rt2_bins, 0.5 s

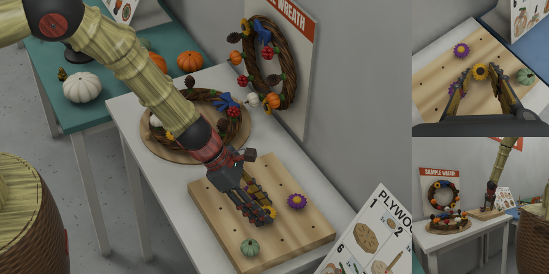R 672 -43 31, 53 -24 -81, -41 -91 0, 46. Base. Camera 399 -929 1151, 12 71 -69, 98 -19 -3

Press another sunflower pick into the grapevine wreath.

0 129 129 137 128 128 128 186 128 128 128
